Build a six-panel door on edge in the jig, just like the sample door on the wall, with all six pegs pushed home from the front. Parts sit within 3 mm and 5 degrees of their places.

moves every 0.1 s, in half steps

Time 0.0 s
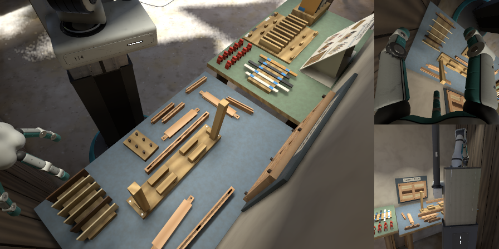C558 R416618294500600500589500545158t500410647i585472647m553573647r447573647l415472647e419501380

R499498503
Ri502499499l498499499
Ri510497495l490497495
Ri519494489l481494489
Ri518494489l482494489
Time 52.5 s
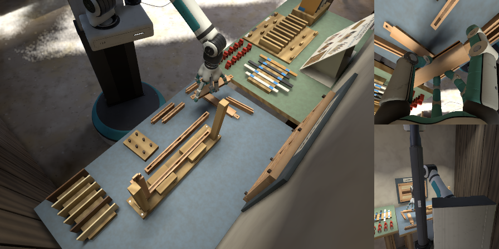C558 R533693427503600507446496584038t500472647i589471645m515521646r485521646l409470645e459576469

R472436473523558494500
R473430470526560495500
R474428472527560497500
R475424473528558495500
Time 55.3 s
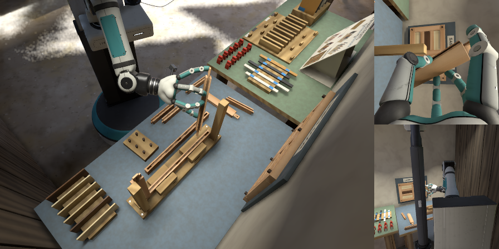C558 R519646373599509487494448415038t500472647i589471645m516521646r484521646l409470645e427570450

R451540427538546477500
R443546430539546479500
R435550432537546480500
R432554437533544481500
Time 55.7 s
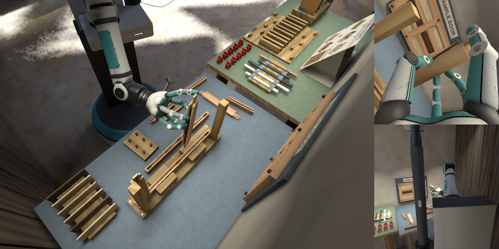C558 R506657355588502453455481413038t500472647i589471645m516521646r484521646l409470645e427575444

R434554445529542483500
R449550452524536486500
R466546460517526489500
R490538468510516493500m502478492r498476490
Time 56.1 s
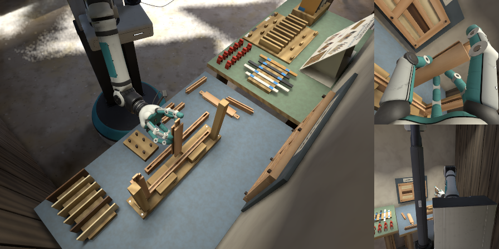C558 R496668344576503435435499424038t500472647i589471645m516521646r484521646l409470645e428581439

R507528474503508498500
R513516484500504500500
R509510492
R503502498
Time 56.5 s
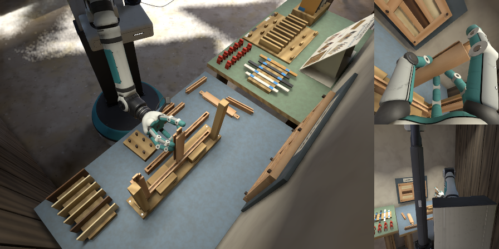C558 R498672341574503433433500426038t500472647i589471645m516521647r484521646l409470645e431585436

hold
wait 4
R498500501
R500504500
R500510500500498500500
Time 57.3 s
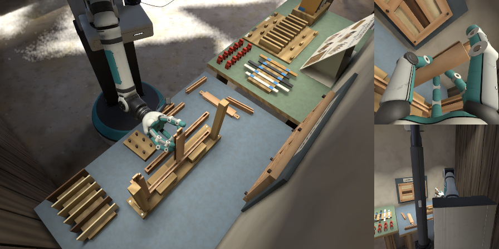C558 R498672341574503433433500426038t500472647i589471645m516521647r484521646l409470645e431586436

R498514501
R496514501
R497514502
R498514501
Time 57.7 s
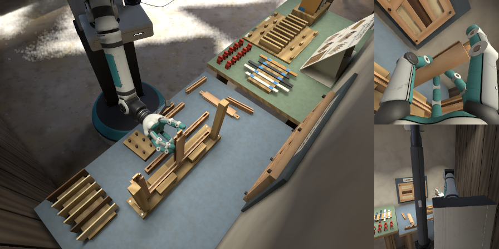C558 R498676341575503434434500425038t500472647i589471645m516521647r484521646l409470645e431588434

R498512501
hold
hold
hold
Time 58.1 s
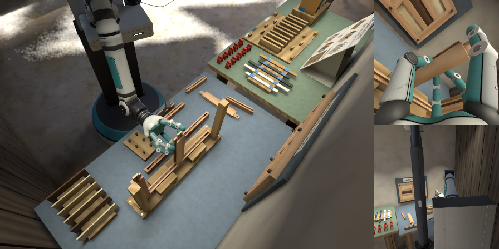C558 R498678341575503434434500425038t500472647i589471645m516521647r484521646l409470645e432590433

R498498501t500531481m503479492r497475490
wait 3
R498502501
R498506501
R498510501501500497500
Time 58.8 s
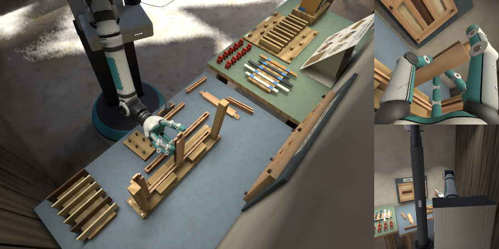C558 R499679341575503434434500425038t500472647i589471645m516521647r484521647l409470645e432591433

R498512501
R498512501
R497508502
R497504502
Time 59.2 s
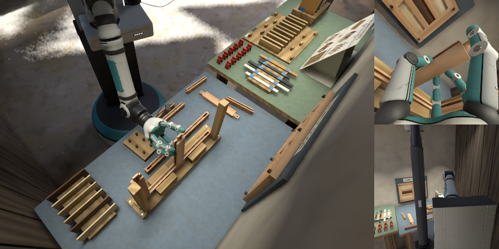C558 R498681341575502434434501425038t500472647i589471645m516521647r484521647l409470645e432593432

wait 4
R499500503t500517492m499490496r500487495l500500499
R499498503t500501500m499500500r500499500l499500500
Rt500499500m501500500r499500500l499500500
R497498502m501500500r499500500
